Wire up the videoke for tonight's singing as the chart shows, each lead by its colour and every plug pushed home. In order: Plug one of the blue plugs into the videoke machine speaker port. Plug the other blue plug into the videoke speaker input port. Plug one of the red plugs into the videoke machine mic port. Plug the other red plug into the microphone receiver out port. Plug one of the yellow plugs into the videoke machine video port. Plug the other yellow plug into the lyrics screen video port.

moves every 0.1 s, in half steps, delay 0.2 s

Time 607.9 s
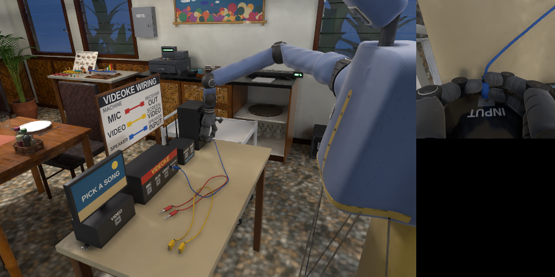C525 R494678631496600502448499415006t500483658i515507660m485515659e597556651

hold
Rt500514493i500489494m500488495
Rt500507496i500498497m500494497
Rt500500499i500508500m500502500
R497498501t500497500i500511500m500504500
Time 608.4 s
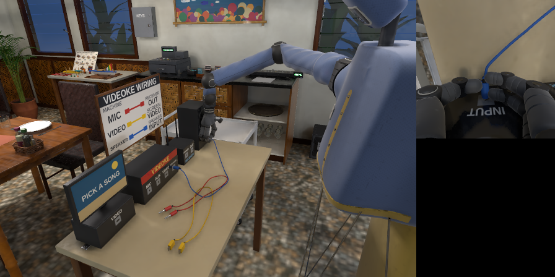C525 R494678631496600502448499415006t500483658i515507660m485515660e597556651

Rt500497501i500510500m500504501
Rt500497501m500504501
R497496498i500502500
Rt500499500
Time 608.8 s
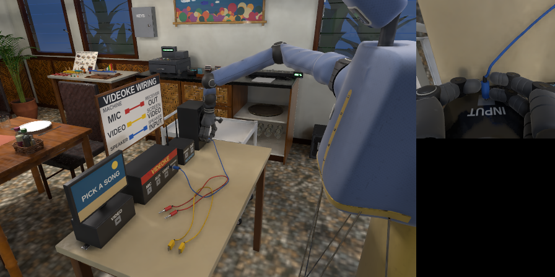C525 R493679631495600502448499414016t500480659i515519660m485517660e598556651

R499496497500498500500t500501500m500503501
R502496497502492501500t500501500
R505494496502488504500
R507496495504486505500m500501500
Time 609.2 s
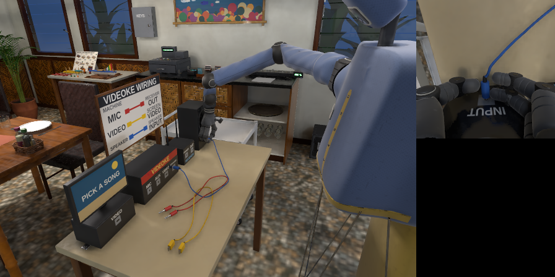C525 R493679631494600502451499413018t500479659i515520660m485520660e598556651

R511496497504486505500m500499500e520496505
R511496497503484506500
R506496497503488506500
hold
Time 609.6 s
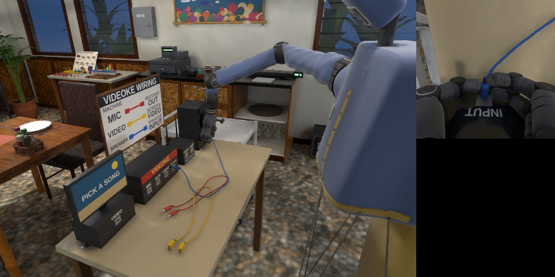C525 R495678631490599504461500408018t500480659i515520660m485520661e603556652

R502498497500498500500
Ri500499500
hold
Rt500501500i500498500m500498500
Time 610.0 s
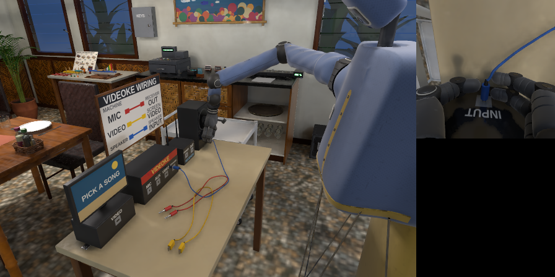C525 R495678631489599504464500407017t500480659i515519660m485520661e604556652

Rt500505500i500495500m500494500
Ri500495500
Rt500504500i500495500m500494500
Rt500498499i500494499m500499499
Rt500498499i500494499
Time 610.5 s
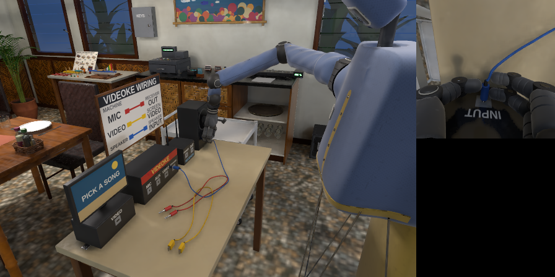C525 R495678631489599504464500407011t500483659i515517661m485516661e604556652

Rt500501499i500498499m500497499
Rt500507497i500496497m500494497
Rt500511495i500492495m500490496
Rt500513493i500490494m500489494
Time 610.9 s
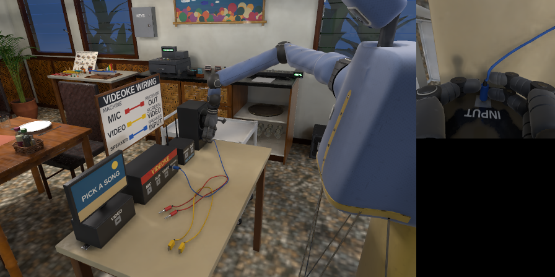C525 R495678631489599504464500407010t500482659i515515661m485514660e604556652

R501496498i500491495
R498496499
R495496501i500492496
R492496502m500489495
R489496503
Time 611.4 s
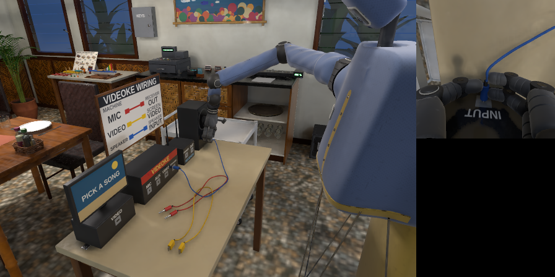C525 R495678631489599504464500407006t500484658i515512659m485514660e604556652

R488496505
R487496506
R488496505
R491496504
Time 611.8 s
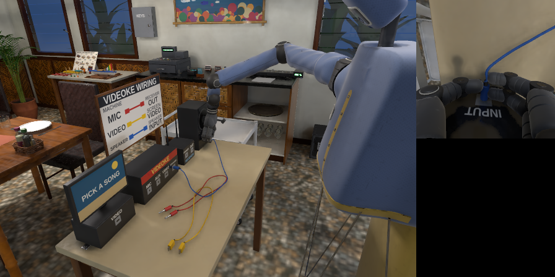C525 R493678632489599504464500407006t500484658i515512659m485514660e602556652

R492496502
R492496502
R495496501
R498496499
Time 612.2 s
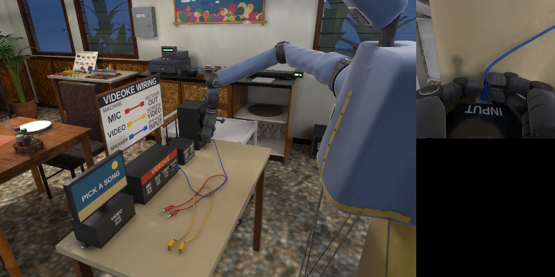C525 R493678632488599504464500407006t500485658i515512659m485514660e602556652

hold
R498496499
hold
hold
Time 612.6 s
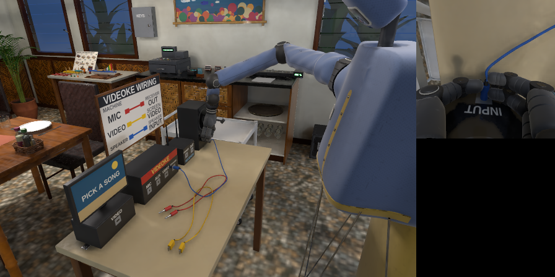C525 R493678632488599504464500407006t500485658i515512659m485514660e602556652

Rt500510495
R500494500t500505497i500498498m500495497
R501492498t500496500i500506500m500504499
R504488498t500491501i500511501m500509500
R505476496t500491501i500510501m500509500
R507464492
R511460477501496498500t500498500i500502500m500502500
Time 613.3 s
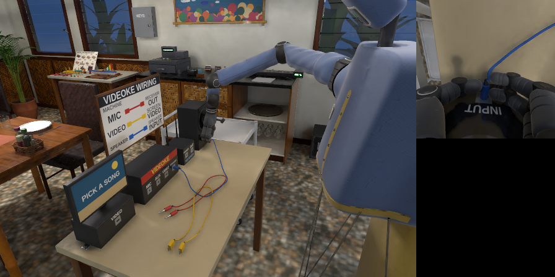C525 R493677631488599504464500407018t500479658i515520660m485519660e603556652

R511460453503490499500
R499470418505482503500e480488495
R486482390509476508500e461490491
R478494376516476516500e459492490
